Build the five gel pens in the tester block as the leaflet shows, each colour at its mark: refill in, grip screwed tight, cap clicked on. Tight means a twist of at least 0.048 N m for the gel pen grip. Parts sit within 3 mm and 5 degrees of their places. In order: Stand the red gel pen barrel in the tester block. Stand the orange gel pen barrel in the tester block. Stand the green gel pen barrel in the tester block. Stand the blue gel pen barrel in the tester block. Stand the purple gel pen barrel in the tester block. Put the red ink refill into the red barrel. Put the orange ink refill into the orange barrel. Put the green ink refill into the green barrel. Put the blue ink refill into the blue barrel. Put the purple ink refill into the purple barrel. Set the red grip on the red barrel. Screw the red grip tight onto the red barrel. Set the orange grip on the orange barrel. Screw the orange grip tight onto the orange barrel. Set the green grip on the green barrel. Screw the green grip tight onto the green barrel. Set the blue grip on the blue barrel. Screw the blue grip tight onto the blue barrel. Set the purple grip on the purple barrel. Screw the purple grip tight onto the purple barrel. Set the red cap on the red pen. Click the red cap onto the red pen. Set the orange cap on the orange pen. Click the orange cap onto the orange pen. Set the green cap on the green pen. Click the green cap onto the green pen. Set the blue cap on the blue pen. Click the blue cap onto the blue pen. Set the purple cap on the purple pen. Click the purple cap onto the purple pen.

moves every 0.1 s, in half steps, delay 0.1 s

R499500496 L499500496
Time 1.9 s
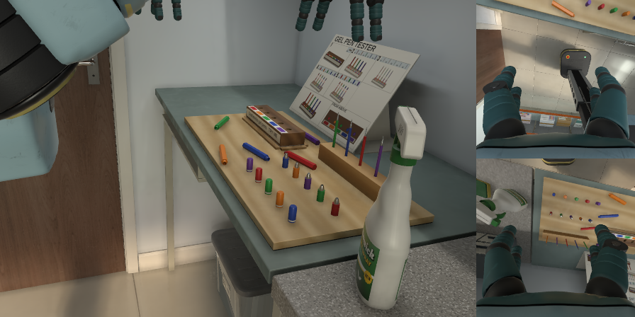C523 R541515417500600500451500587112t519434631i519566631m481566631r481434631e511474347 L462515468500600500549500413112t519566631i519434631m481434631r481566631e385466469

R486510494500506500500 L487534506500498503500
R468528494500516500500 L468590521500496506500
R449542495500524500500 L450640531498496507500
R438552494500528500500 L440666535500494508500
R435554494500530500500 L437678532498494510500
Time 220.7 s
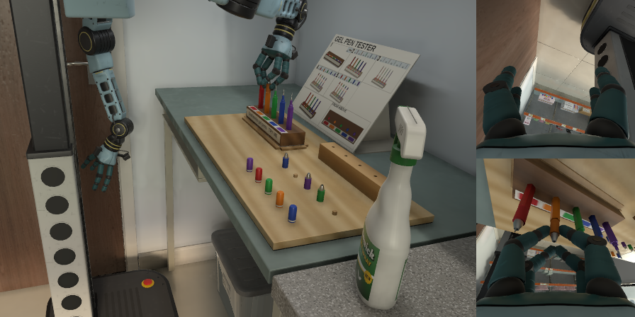C523 R525566539467591473563500423009t518486630i519511630m481505630r481494630e503506489 L378670586449586492555525420112t519566631i519434631m481434631r481566631e387549598

R497498506499618501500
R497498503500568503500t500504499i500494498m500495498r500506498
R499498499500508500500t500501500i500501500m500501500r500500501
R499498496500450500500t500498500i500502500m500502500r500498500
R502498493500404500500t500496500i500504500m500504500r500496500
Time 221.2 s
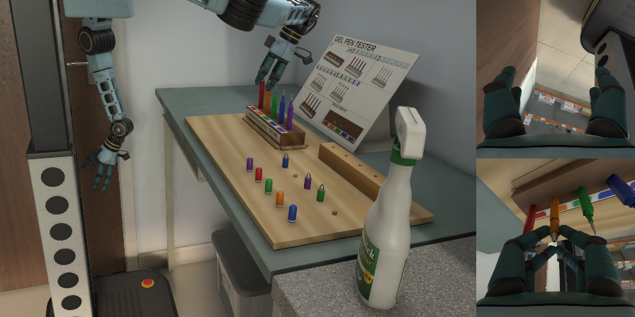C523 R524566541458591500499500400010t518486631i519512631m481506630r481493631e504510478 L378670586449586492555525420112t519566631i519434631m481434631r481566631e387549598

R505498493500376500500t500495500i500503500m500504500r500496500
R506498492500362500500t500497500m500503500r500496500
R507498493499356499500t500501500i500502500m500507500r500493500e495472548
R507496493499356499500t500501500i500502500m500507500r500493500e500474530
R507498493499356499500e507476510
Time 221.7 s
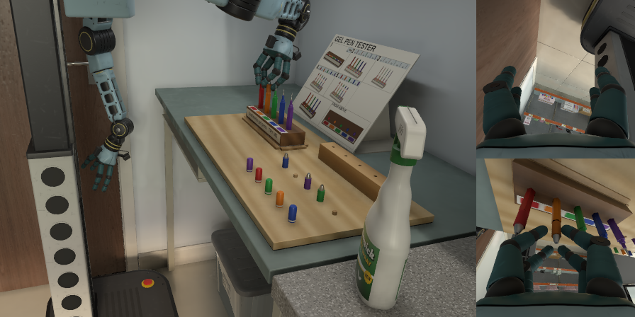C523 R526566539470591470571500430019t518481631i519516631m481512631r481488631e503505490 L378670586449586492555525420112t519566631i519434631m481434631r481566631e387549598

R509498495499356501500
R507498496499356501500
R507498499499356501500r500499500
R506498500500356500500e520472450
R504500502500356500500
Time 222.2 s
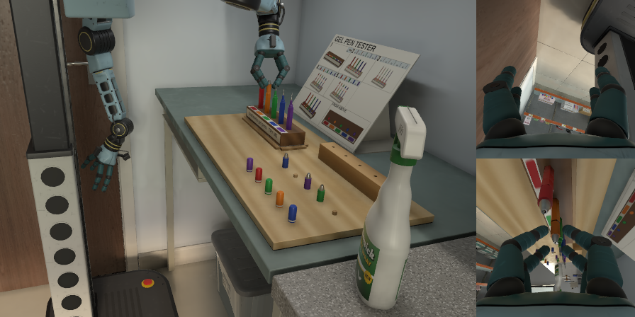C523 R529565538510591459597500524019t518482631i519518631m481517631r481483631e505501488 L377670586449586492555525420112t519566631i519434631m481434631r481566631e387549598

R503500503500356500500
R501500504499356501500
R501498504499356501500e510470416
R500498506500356500500
R498498507500356500500e500468411
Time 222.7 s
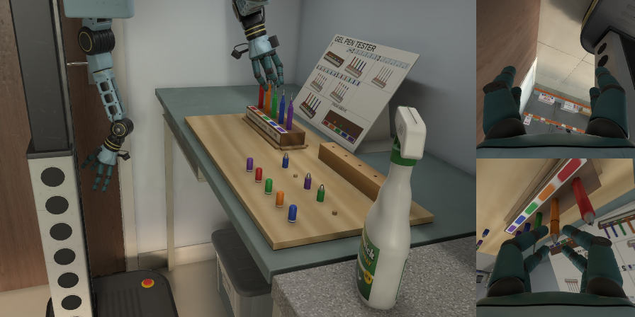C523 R531566540541591487530500595019t518482631i519518631m481517631r481482631e508495473 L377670586449586492555525420112t519566631i519434631m481434631r481566631e387549598

R497498508500356500500
R495498510500356500500
R495498510500356500500
R495496510503370500500e492476456
R497496508503394500500
